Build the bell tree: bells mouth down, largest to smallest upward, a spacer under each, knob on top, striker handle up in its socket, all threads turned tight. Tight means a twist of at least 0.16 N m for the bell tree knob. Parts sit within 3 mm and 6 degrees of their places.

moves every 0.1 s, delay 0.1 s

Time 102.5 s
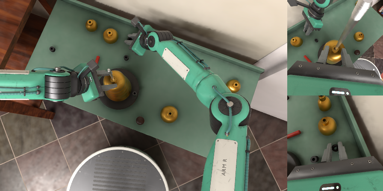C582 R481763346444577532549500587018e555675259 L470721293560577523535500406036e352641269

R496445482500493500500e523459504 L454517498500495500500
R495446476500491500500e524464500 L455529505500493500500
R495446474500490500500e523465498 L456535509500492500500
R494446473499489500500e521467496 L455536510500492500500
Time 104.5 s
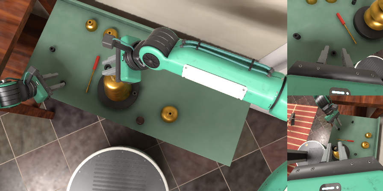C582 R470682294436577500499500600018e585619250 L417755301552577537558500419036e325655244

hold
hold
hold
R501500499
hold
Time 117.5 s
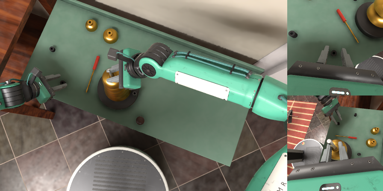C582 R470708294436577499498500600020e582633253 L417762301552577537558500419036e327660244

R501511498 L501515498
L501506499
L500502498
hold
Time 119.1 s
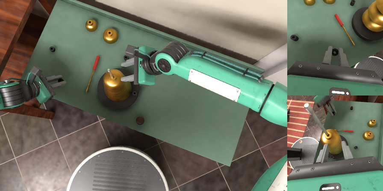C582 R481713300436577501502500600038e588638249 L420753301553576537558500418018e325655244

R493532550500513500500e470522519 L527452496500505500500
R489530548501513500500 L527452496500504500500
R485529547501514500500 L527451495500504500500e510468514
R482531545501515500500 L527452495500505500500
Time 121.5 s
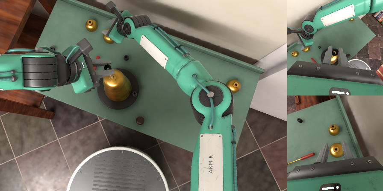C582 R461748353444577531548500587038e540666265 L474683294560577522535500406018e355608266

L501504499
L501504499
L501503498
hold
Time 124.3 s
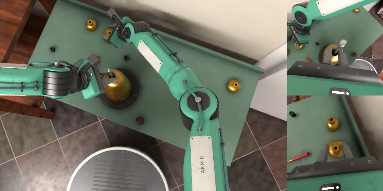C582 R461760352444577531548500587031e534676262 L474711294560577522535500406023e358628272

L501499499
R500493498 L496497497
R501483498 L486494493
R501469496e515477508 L473495493501499500500
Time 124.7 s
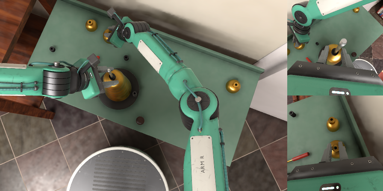C582 R461759352444577531548500588020e534675263 L473711294560577522535499406036e357628272

R502456492500499500500e523465509 L462500496
R502449486500496500500e528461507 L458509506500495500500
R503447480500493500500e530462504 L459521519500490500500
R504447475499491501500e531464500 L460531529500485500500
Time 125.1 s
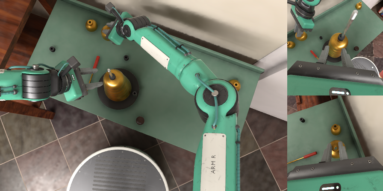C582 R461744349444577531547499588020e544661266 L459711294560576525538500408036e345627264

R504447474499490501500e528466498 L460533532500483500500
R504447474500490500500e526470496 L460532532500482500500
R503446473500490500500e523470495 L460531531500482500500
R504446473500490500500e522471494 L460532531500482501500
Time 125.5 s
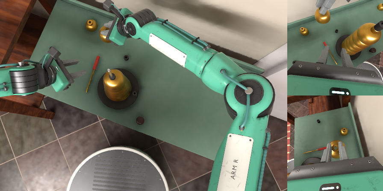C582 R463723339440577523535500594020e557645265 L442724307553576537558499419036e336639258

R504447474500490501500e520476493 L460531531501482501500
R504448473500490501500e519478492 L459532531501482500500
R504446474500490501500e518478491 L459531531500482500500
R504447473500490500500e515477491 L460532530500483500500
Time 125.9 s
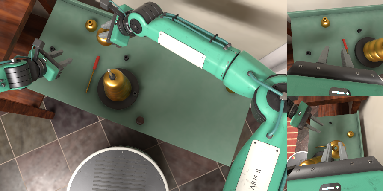C582 R464701329437577515522500597020e567632262 L425738321541577550577500436036e332649253

R504447473500490500500e512479492 L461530530501483500500
R505451470500490500500e514481490 L464527527501486500500
R506459464499490501500e517485488 L472521521500491500500
R507470458499491501500e519489487 L483513514
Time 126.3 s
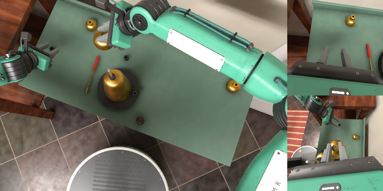C582 R466681317437577506509499600020e574622257 L409752333529577557590499456036e332658251

R509484454500493501500e520492486 L493506505
R508495457500496500500
R507501464500498500500 L501498499
R504502476
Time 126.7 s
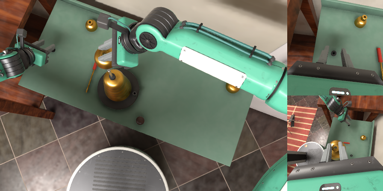C582 R469673300436577500499500600020e582617251 L404756337527577558591499459036e334660252

hold
R501499497
hold
hold
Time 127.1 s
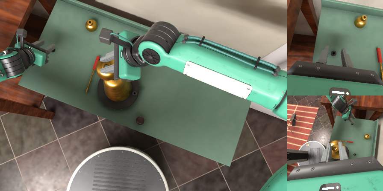C582 R470674294436577499499500600020e585617249 L404756337527577558591499459036e334660252

hold
R501499498
R501500499
hold
R501499499
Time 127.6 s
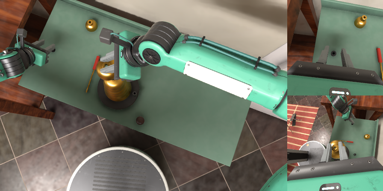C582 R470674294436577499499500600020e585617249 L404755337527577558591499459036e334660252

L501498498
hold
R501500498
R501505498
R501511499
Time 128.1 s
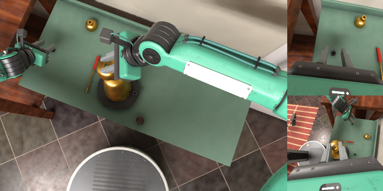C582 R470674294436577499499500600020e585617249 L404755337527577558591499459036e333660252

R501514499e498507503
R501514499e498506503
R501512498e498507503
R501509498e498508503
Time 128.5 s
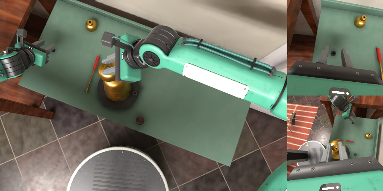C582 R470680294436577499499500600020e585619249 L404755337527577558591499459036e333660252

R501506498e499507502
R501504499e498504502
R501502499
R500500499 L500499499
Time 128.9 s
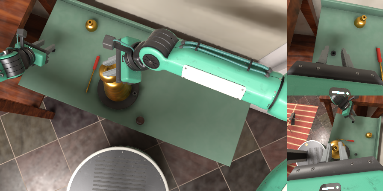C582 R470684294436577499499500600020e585621250 L404755337527577558591499459036e333660252

hold
hold
R501508499
R501518499 L501500499
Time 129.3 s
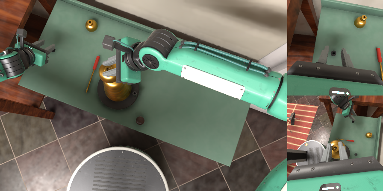C582 R470684294436577499499500600020e585621250 L404755337527577558591499459036e333660252

R501529498e497517505 L501508500
R501535498e495518506 L502517501
R501534498e496517505 L502523500
R501527499 L501522500
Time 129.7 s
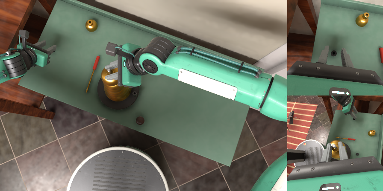C582 R470697294436577499499500600020e584626252 L404760337527577558591499459036e335662253

R501518498 L500518499
R501511498 L501514499
R500505499 L501507498
hold
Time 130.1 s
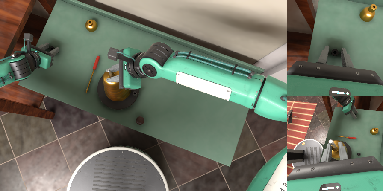C582 R470705294436577499499500600020e583631253 L404768338527577558591499459036e338668253

L500499499
hold
R501500499500500500518 L500499499500500500464
hold
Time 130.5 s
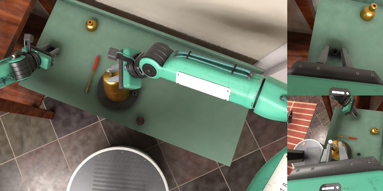C582 R470705294436577499499500600022e583632253 L404768337527577558591499459036e338669253

hold
hold
R502498498 L501497499
R510496498 L501489499
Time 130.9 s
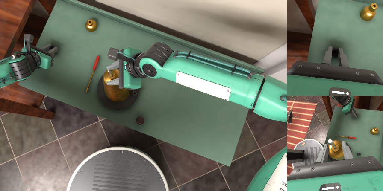C582 R470705294436577499499500600038e583632253 L404768337527577558591499459018e338669253

R520494499 L502479499
R533494499e521502484 L507466495501501501500
R543496499e527503478 L513456492501503501500
R550506500500501500500e530510474 L521453487500506500500e495483502
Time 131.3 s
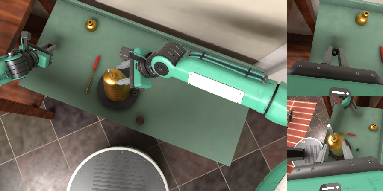C582 R480703294436577499499500600038e589632248 L406758337527576559591500458018e335664252

R551516500e528516474 L528455482499509500500e496469506
R552522500500502500500e527517473 L532456480500512500500e500466509
R552521501500504500500e524514473 L532455481500513500500e502465509
R552523501500505500500e522514473 L532457479499513500500e502468507
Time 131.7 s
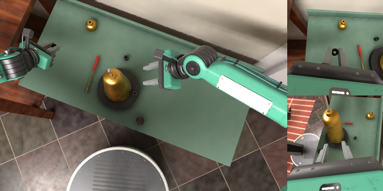C582 R501710295436576501501500600038e601636237 L417739330535576554584500446018e332652253

R551522501500504500500e519513475 L532457479500513500500e504468507
R552522501500504499500e517512475 L533457480500513500500
R551521501500505499500e515511476 L532457480500513500500
R551522501500505500500e512512479 L532456480500513500500
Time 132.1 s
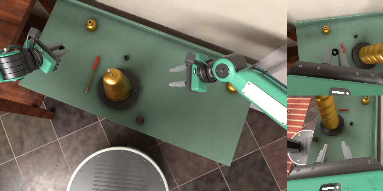C582 R523719296436577505508500600038e610642225 L431721322544576547573500431018e333639255

R551522501500504500500e510511481 L532458479500513500500
R552521502500504500500e508511483 L532457479500513500500
R551521501500504500500e507510484 L531457479499512500500
R551522501500505500500e505509488 L532456479499513500500
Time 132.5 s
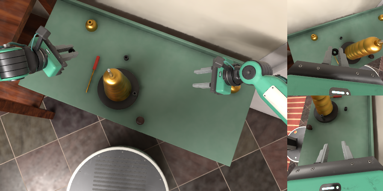C582 R545729296436576509514500599038e615646216 L444704313552577538559501419018e336626257

R551522501500505499500 L532457479500513500500
R551522501500504499500 L533459478500513499500
R551521501501504499500 L534464477500512499500
R550521501501504500500 L537475475500510500500
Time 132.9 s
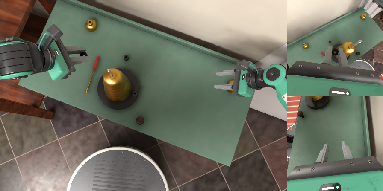C582 R566738297437576513520500598038e617650210 L458687305558577528543500410018e342614259

R548520501500504500500e497511502 L538486475500507500500
R539517501e495508507 L532495479
R528512501 L523500485
R514506499 L512501491
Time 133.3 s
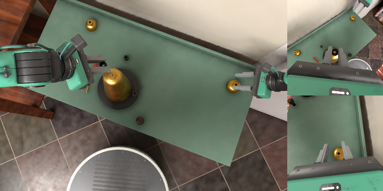C582 R585746298437576515524500597038e617655209 L472682296560577523536500407018e351609265

R504500499 L503500496
hold
R499498499
hold
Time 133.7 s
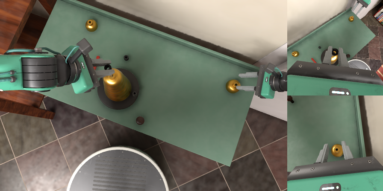C582 R587747298437576515524500597038e616656210 L474682294560576523536500407018e354609266

hold
R498499500 L498500499
L497500499
hold
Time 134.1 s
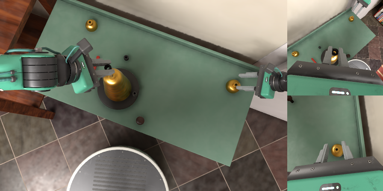C582 R587748298437576515524500597038e616656210 L474682294560577523536500407018e354610266

hold
L499500499
hold
L499500499
L499502499
L499504499
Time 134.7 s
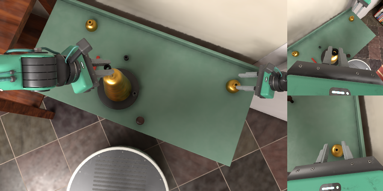C582 R587748298437576515524500597038e616656210 L474682294560577523536500407018e354610266

L499505499
L499504499
L499504499
L499503499
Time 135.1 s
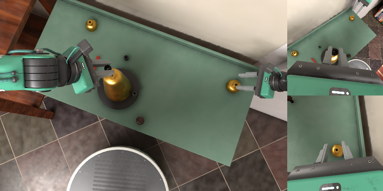C582 R587748298437576515524500597038e616656210 L474685294560577523536500407018e354611267

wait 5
L499499498
hold
hold
hold
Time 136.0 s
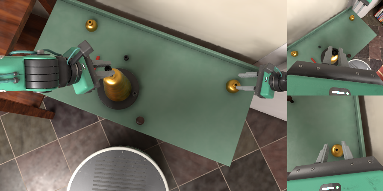C582 R587748298437576515524500597038e616656210 L474686294560577523536500407018e354612267

L499507499
R499500499 L499516499e504508504
R499509499 L499525499e505514506
R499517499 L499529499e505519507
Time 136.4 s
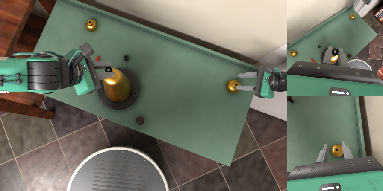C582 R587748298437576515524500597038e616656210 L474690294560576523536500407018e355613268

R499521499 L499528499e504520507
R498522499 L498524499
R499518499 L498515499
R499514498 L498509499
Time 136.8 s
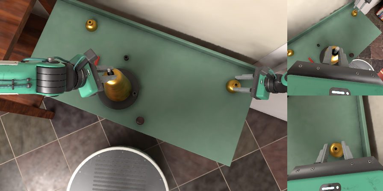C582 R587758298437576515524500597038e614661213 L474701294560577523536500407018e356621270

R500507498 L499504499
hold
hold
hold
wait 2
